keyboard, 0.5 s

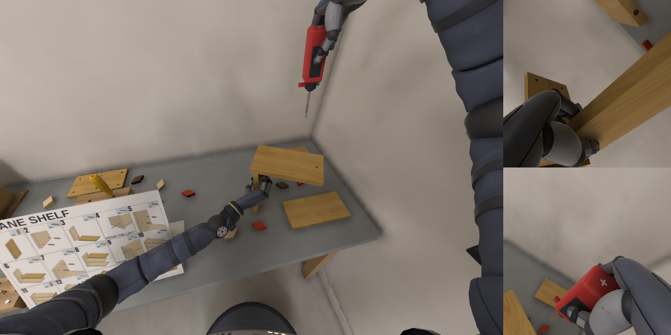R 154 127 469, -3 100 1, -22 -1 98, 33, tips 26 28 123, 20 78 126, 3 75 125, -12 63 120, -28 71 109. L 29 499 419, 15 -21 97, -99 5 16, 10, tips 15 -33 125, 20 -58 126, 5 -59 125, -12 -60 122, -27 -58 110. Base. Head 0 47. Camera 672, 0 73 68, 100 0 0

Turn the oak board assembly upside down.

R> d41 r7 w17 e2 l1 x15 L> a1 r31 w1 k1 l2 x10 thumb 1 -1 -1 ring -1 0 0
